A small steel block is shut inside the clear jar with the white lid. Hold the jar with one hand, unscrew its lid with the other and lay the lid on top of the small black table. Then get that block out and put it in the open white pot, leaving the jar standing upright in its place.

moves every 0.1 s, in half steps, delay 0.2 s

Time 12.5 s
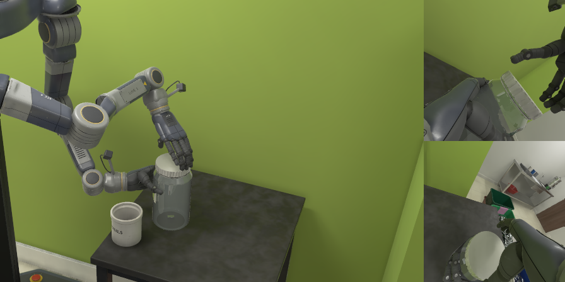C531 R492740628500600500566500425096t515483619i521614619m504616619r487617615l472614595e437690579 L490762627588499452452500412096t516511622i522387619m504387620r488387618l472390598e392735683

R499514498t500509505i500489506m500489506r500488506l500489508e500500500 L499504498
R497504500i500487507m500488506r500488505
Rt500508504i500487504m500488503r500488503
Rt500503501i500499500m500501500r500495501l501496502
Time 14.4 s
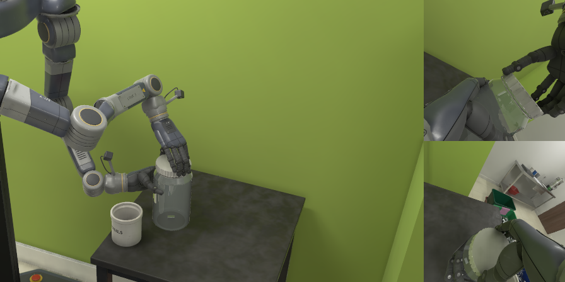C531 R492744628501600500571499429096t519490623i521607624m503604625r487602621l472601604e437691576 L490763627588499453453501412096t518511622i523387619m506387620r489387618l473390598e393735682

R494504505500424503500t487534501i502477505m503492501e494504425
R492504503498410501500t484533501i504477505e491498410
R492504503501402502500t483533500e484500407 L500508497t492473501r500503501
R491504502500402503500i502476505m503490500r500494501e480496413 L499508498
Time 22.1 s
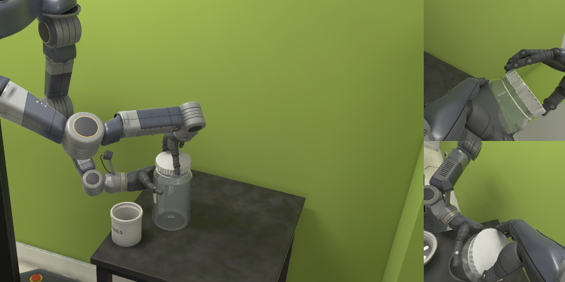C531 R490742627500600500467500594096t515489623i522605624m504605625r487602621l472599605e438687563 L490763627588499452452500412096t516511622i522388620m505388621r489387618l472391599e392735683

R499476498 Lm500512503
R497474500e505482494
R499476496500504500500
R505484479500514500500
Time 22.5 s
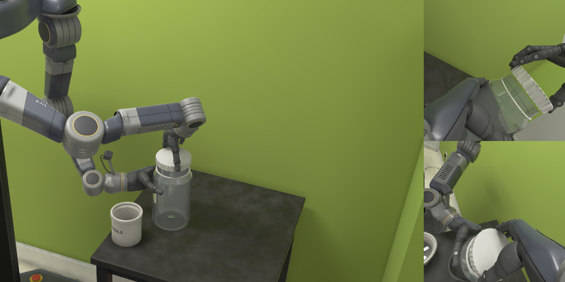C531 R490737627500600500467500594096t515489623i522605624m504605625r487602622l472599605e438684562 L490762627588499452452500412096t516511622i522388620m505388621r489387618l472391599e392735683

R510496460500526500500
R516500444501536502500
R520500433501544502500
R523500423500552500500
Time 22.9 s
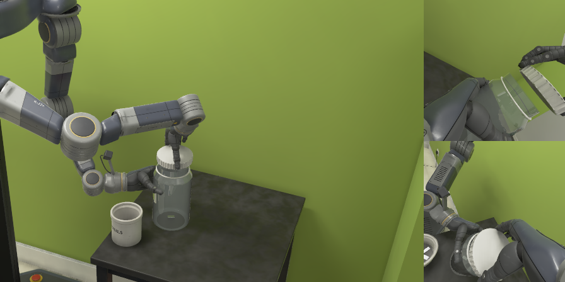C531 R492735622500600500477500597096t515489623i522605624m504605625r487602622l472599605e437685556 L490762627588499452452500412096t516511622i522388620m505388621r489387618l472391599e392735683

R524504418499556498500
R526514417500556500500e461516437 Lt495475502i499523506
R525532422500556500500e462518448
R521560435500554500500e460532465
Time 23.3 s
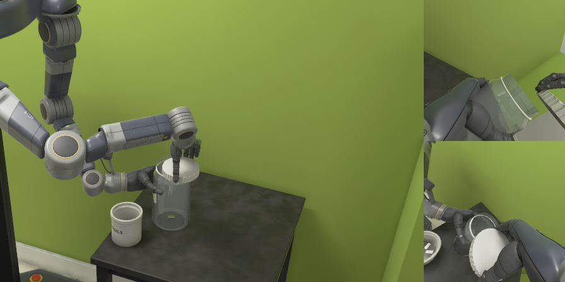C531 R498735603500600500521500598096t515489623i522605624m504605625r487602622l472599605e428690538 L490762627588499452452500412096t516511622i522388620m505388621r489387618l472391599e392735683

R516586451500548500500e464542484
R509602471499536498500t501520504i498489503r501497501e471546501
R504608485499528498500e478546514
R501612492500524500500e482544523
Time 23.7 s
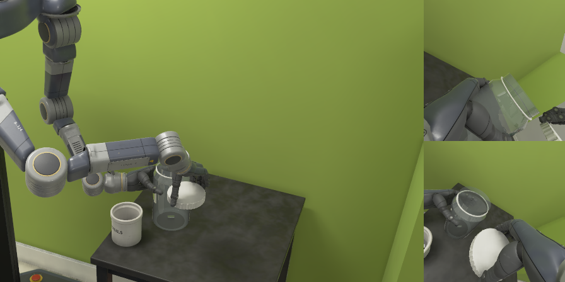C531 R502751590500600500556500583096t515489623i522605624m504605625r487602622l472599605e420698534 L490763627588499453453500412096t516511622i522388620m505388622r489388618l472392599e392734683

R502610493500522500500r500498500e488540531
R501604494499518498500e492534536
R501594494499514498500e496530538
R500578497499510498500e500524537
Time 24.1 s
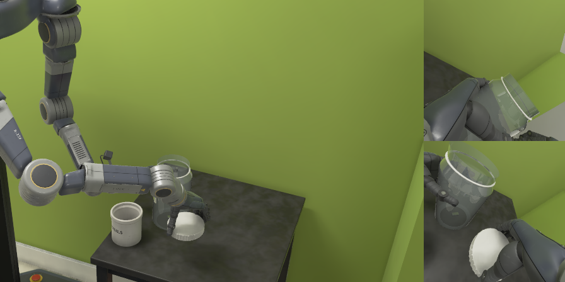C531 R503772588499600501569500572096t516489623i521606624m504605625r488601622l472599605e418705538 L490763627588499452453500412096t516511622i522388620m505388622r489388619l473392599e392735683

R500560500e505516534
R498540501e506508528
R498524501 Lm499510502
R497510500
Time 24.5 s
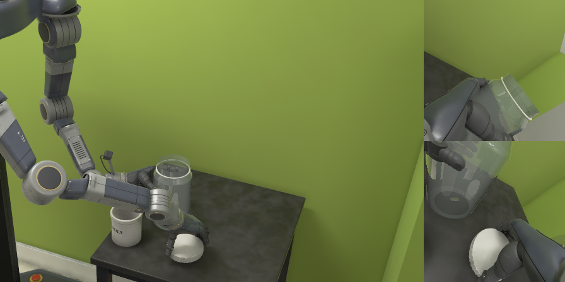C531 R504792587500600500575500567096t516489623i521606624m504605625r488602622l472599605e418711547 L490763627588499452452500412096t516511622i522388620m505388622r489388619l473392599e392735683

hold
hold
Rt499518504i499490503m500495501r500497501
Rt500508502i499495501m500498500r500499500 Lt495479502i498520505r501504501
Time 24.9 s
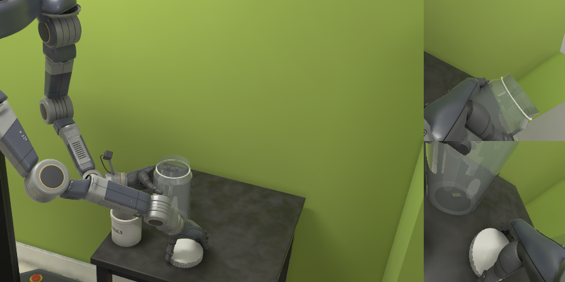C531 R504794587500600500575500567096t515489623i521606624m504606625r488602622l472599605e418711548 L490763627588499452452500412096t516511622i522388620m505388622r489388619l473392599e392735683

Rt500499500i500499500m501500500r500501500 Lt495481501m500509501
Rt500498499i500502499m501502500r500502500l500502499 Lt495482501i498519504m500508501
Rt500498498i500504498m500503499r500503500l500504498 Lt495483501i498518504
Rt500497498i500504497m500504498r500504500l500505497 Lt495484501r501503501
Rt500494497i500505497m500507496r500510496l500506496 Li498518505
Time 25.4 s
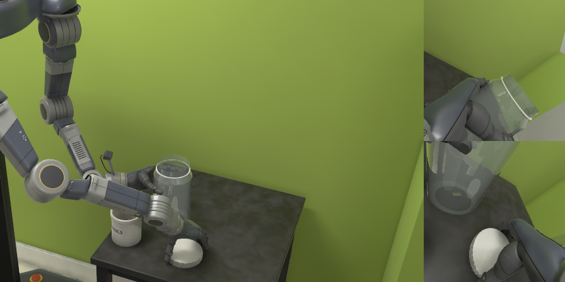C531 R503794587500600500575500567096t516486622i521607623m504607625r488603622l472600605e418711548 L490763627588499452452501412096t516511622i522388620m505388621r489388618l473392599e392735683

Rl500506496 Lt495485502
Rr500506496l500507496
Rm500501500
Rt500498499i500502499m500501500r500502499l500504497
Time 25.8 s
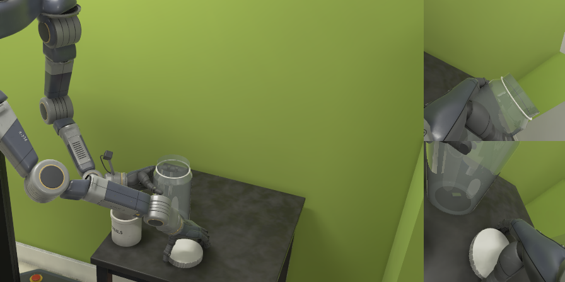C531 R503794587500600500575500567096t516481619i521613620m504614621r487613618l472608599e418711548 L490763627588499452452501412096t516512622i522388620m505388621r489388618l473392600e392735683

R498486501t498497498i500504498m500503498r500504498l500504496 L497488500t495484502i498516504m500506501l500501500
R498468501 L497464500
R496444501 L497436500
R491426502t501499499 L497418500
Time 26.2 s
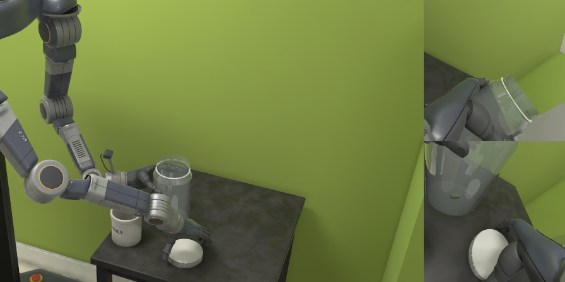C531 R504792587500600500575500567096t514478618i521616619m504616620r487616616l472613596e418711548 L490761627588500452452500412096t513513621i521389620m505389621r489388618l473392600e391734683

R485410503l500501500e490476450 L497402500t499484502i499515504r500503501
R479400505e492470449 L498394501t500484502
R478402507e492472456 L492404503510504497500
R476410508e494476465 L482426506524510495500t501484502r500503501
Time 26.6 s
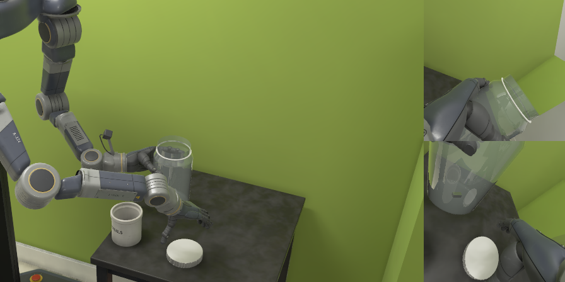C531 R501772588501600500575500567096t515477617i521617618m504617619r487618615l472615594e415706535 L490739627588500452452500412096t513513621i521389620m504388621r489388618l473392599e387733687

R479426508e497480475 L476466511536514491500
R483444507e500482483 L469506513543516488500
R489466505 L467530512548518487500
L467538509549518489500
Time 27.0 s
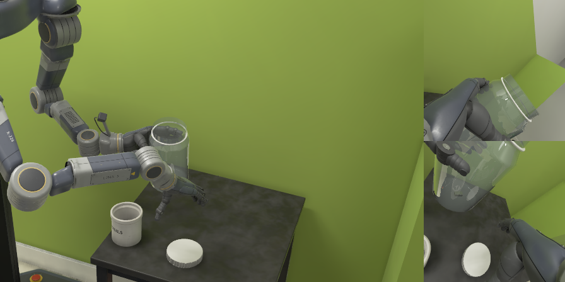C531 R497757589501600500575500567096t515477617i521617618m504617619r487618615l472615595e413702530 L486730628584507446446520419096t515513621i521389620m504388621r489388618l473393599e382730692

L467540509549518489500e488478541
L466538508548516487500
L468536504548516487500
L468532501549514489500
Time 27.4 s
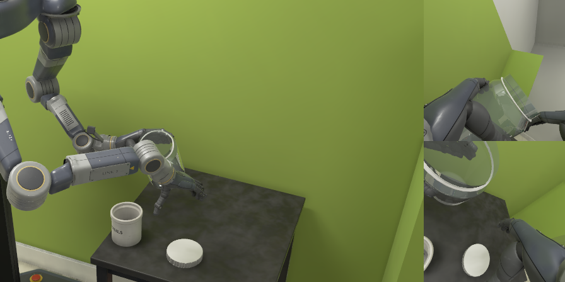C531 R496754590500600500575500567096t515477617i521617618m504617619r487618615l472615595e413701528 L478739630577522440439553441096t515513621i521389620m504389621r489388618l473393599e376725702

L469530495551512488500t500484502r499502501l499500500
R497498500500502500500 L472528489549510486500
L473524483548508484500
L475520479548506484500e502500503
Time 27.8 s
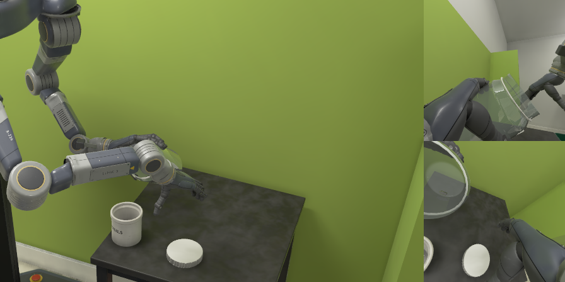C531 R496754590500600500575500567096t515477617i521617618m504617619r487618615l472615595e413701528 L472747630574537444441576472096t516513621i521389620m504389621r488388619l472393600e375721708

L478516477545504484500
L481512474538504484500
L485506476531502487500
L490504483523500491500
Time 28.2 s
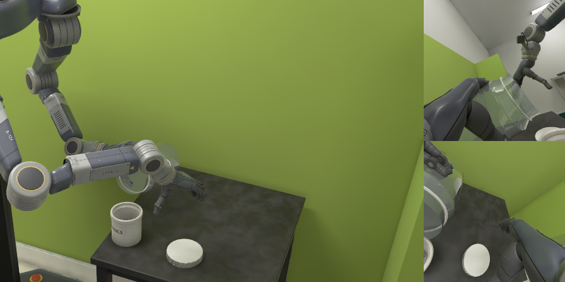C531 R496754590500600500575500566096t515477617i521617618m504617619r487618615l472615595e413701528 L466752625578546457452587507096t516513621i521389620m504389621r488388619l472393599e374721708

L493502490512500493500
Lt497484502i500515504
L497498500
L497498500500502500500
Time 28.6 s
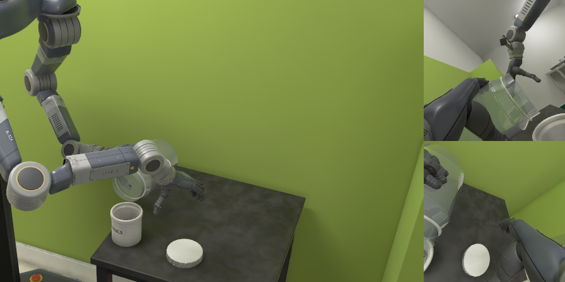C531 R496754589500600500575500566096t515477617i521617618m504617619r487618615l472615595e413701528 L465753623580547462456588517096t516513621i521389620m504389621r488388619l472393599e374722706

hold
hold
hold
hold
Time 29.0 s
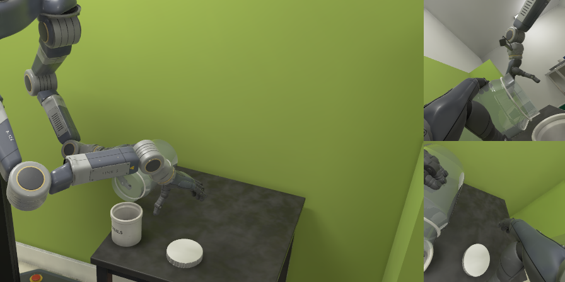C531 R496754590500600500575500566096t515477617i521617618m504617619r487618615l472615595e413701528 L465753623580547461456588517096t516513621i521389620m504389621r488388619l472393599e374722706

R498500501 L500500503t496484502r501502501
hold
R497498502
hold
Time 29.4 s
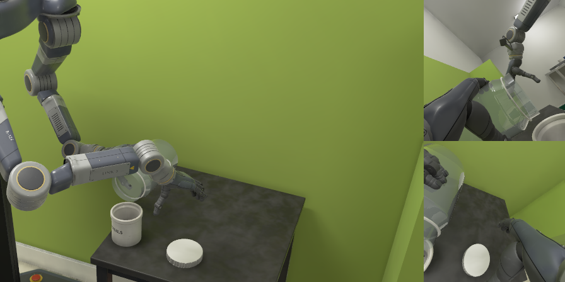C531 R496754590500600500575500566096t515477617i521617618m504617619r487618615l472615595e413701528 L465753623579547461456588517096t515513621i521389620m504388621r488388619l472393599e374722707

hold
L498496497514498495500
L500494493526498488500
L500494493529500486500
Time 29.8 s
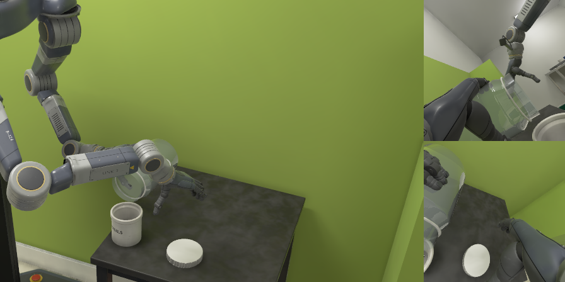C531 R496754590500600500575500566096t515477617i521617618m504617619r487618615l472615595e413701528 L465753623580547464457588520096t515513621i521389620m504388621r489388619l472393599e373722706

L500496493528502487500
L497496492526500488500
L496494491522500489500
L496494491517500493500
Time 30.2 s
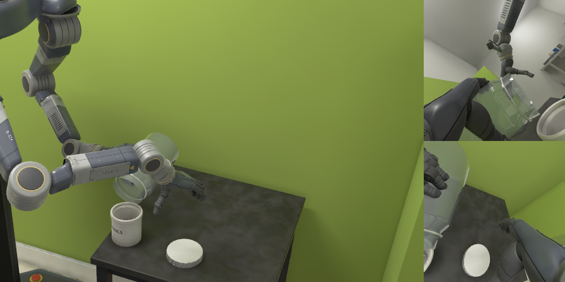C531 R496754590500600500575500566096t515477617i521617618m504617619r487618615l472615595e413701528 L466752621585546474466586539096t515513621i521389620m504388621r489388619l472393599e372722704

L493496490514500495500t498483502r499503501
L494496492512500493500
L494496492512500493500
L494496492511500495500e504502499
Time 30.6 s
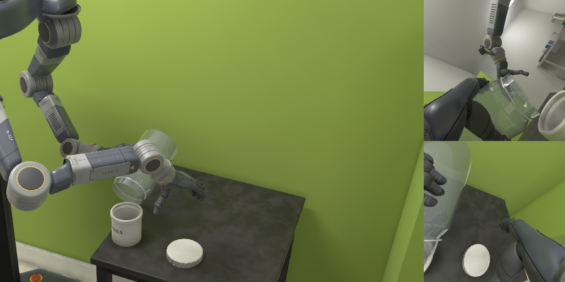C531 R496754590500600500575500566096t515477617i521617618m504617619r487618615l472615595e413701528 L465751619587544479470582549096t515513621i521389620m504388621r488388619l472393599e371722703

L494494492511500495500
L494494492512502493500
L494494492512500493500
L495496494509500496500
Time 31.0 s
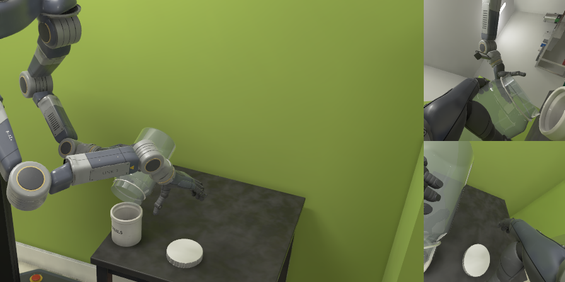C531 R496754590500600500575500566096t515477617i521617618m504617619r487618615l472615595e413701528 L464751618589542483474579556096t515513621i521389620m504388621r488388619l472393599e371722703

L496496495
L496498498502500499500
hold
hold
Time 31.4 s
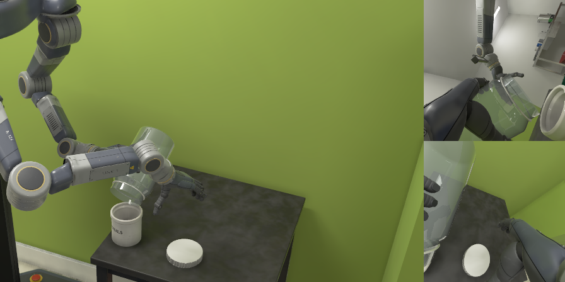C531 R496754590500600500575500566096t515477617i521617618m504617619r487618615l472615595e413701528 L464750617590540485476577559096t515513621i521389620m504388621r488388619l472393599e370722702

hold
L503502510488500507500
L506506518474500512500
L509508526462500516500t499483503m500505501r500502501
L513508531454500522500
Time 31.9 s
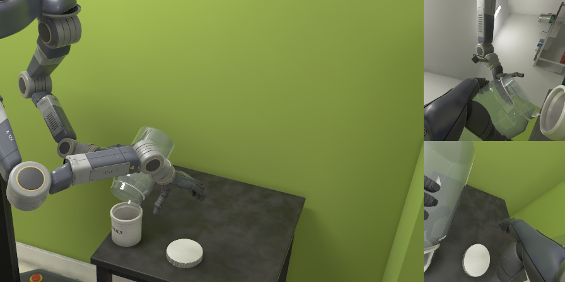C531 R496754590500600500575500566096t515477617i521617618m504617619r487618615l472615595e413701528 L464750617589542483474578557096t515513621i521389620m504389621r488388619l472393599e371722702

L514510537448500524500
L514508539446500525500
L516504543445500526500
L520502545443498524500e517494523
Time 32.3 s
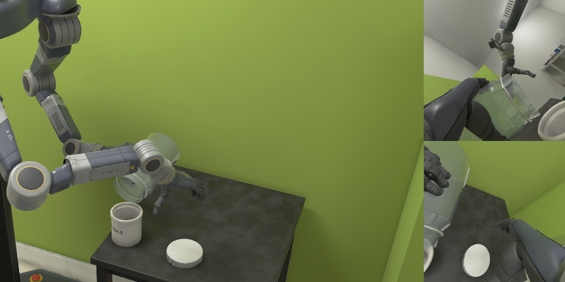C531 R496754590500600500575500566096t515477617i521617618m504617619r487618615l472615595e413701528 L467753624581547465459588523096t515514621i521389620m504389621r488388619l472393599e374721707

L529500546444496521500
L541496549443492520500
L564496553445484513500
L584494553448478506500t500481503r500501500
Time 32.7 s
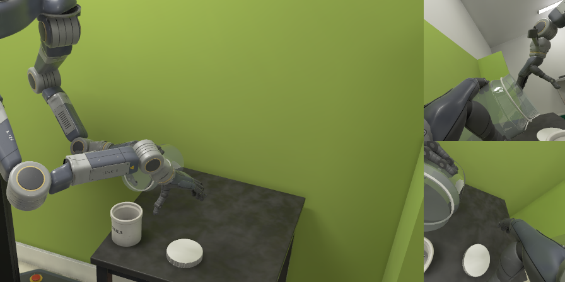C531 R496754590500600500575500566096t515477617i521617618m504617619r487618615l472615595e413701528 L473753634574542447443581485096t515514621i521389620m504389621r488388619l472393599e377721710

L592494551452474503500
L596496549455470503500
L597496550457468502500
L597494550456470500500
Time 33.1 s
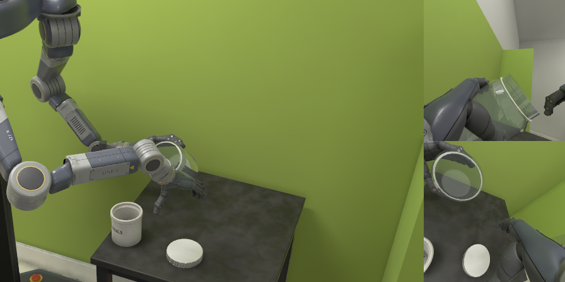C531 R496754590500600500575500566096t515477617i521617618m504617619r487618615l472615595e413701528 L492752645581524447445564446096t515513621i521389620m504388621r488388619l472393599e383728699

L597494548457470502500
L597494548457470502500
L600494548455470503500
L599496547455470503500
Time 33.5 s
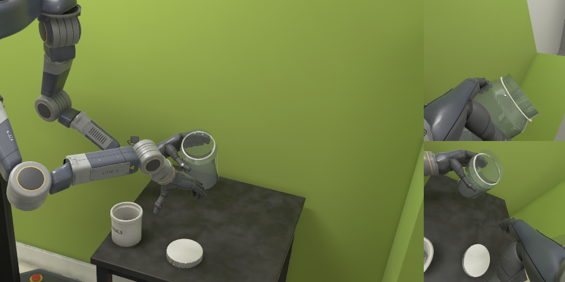C531 R496754590500600500575500566096t515477617i521617618m504617619r487618615l472615595e413701528 L515751657591509461460539417096t515513621i521388620m504388621r488387619l472393599e393735679

L592506544460472502500
L581522540465476503500i500517505
L552540526477484502500
L524550512490492500500
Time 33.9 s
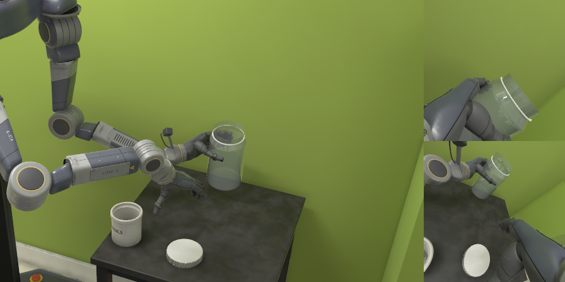C531 R496754590500600500575500566096t515477617i521617618m504617619r487618615l472615595e413701528 L537752667598501479480508402096t515512622i521388620m504388621r488387618l472393599e411734659

L506542505497496500500
L501528502
L497514500
hold
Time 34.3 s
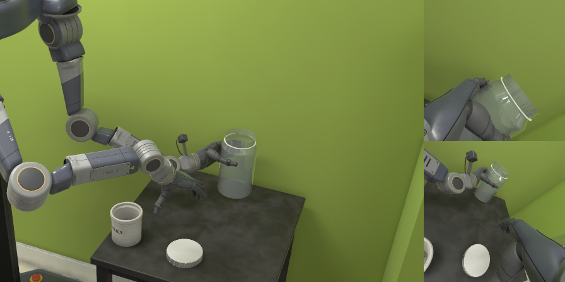C531 R496754590500600500575500566096t515477617i521617618m504617619r487618615l472615595e413701528 L542761670599499485485500401096t515512622i521388620m504388621r488387618l472392599e419732657

hold
L498500501
Lt499487502i499513504m500505501r499501500
Lt499496501i500504502m500502501r500501500
Lt500501500i500499500m500499500r500499500l500499499
Lt500502499i500498499m500498499r500498499l500498498
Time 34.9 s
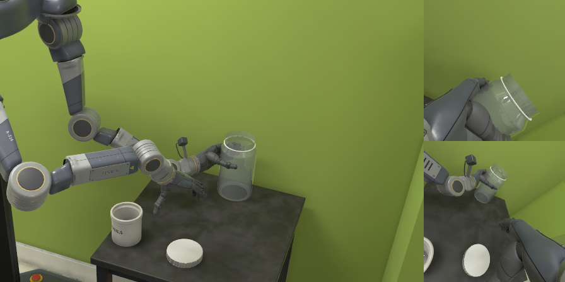C531 R496754590500600500575500566096t515477617i521617618m504617619r487618615l472615595e413701528 L542762670599499485485501401096t516513622i522386620m505387621r488386618l472392599e420732657

Lt500502499i500498498m500498498r500497498l500497498
hold
Lt499500499r500499499
hold
L496496501t500502499i500497498m500496497r500496497l500496497
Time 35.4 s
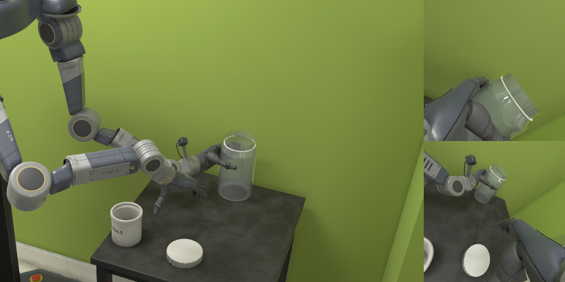C531 R496754590500600500575500566096t515477617i521617618m504617619r487618615l472615595e413701528 L542763670599500485485500401096t516516620i522384618m505384619r488383616l472389597e420732657

L486496501t502511495i499494495m500492494r500493495l500491493
L474494502t502512495i499495497m500494496
L458486506t499509495
L443478510t497504497i500499500
L434458511500500500500t498502498r499500499
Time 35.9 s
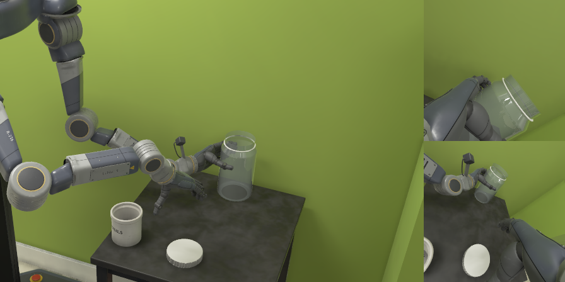C531 R496754590500600500575500566096t515477617i521617618m504617619r487618615l472615595e413701528 L539762670599500485485500401096t517525616i521379614m505378615r488378612l472382591e416733658

L433438510
L442428508
L453430507
R500500500 L464442504
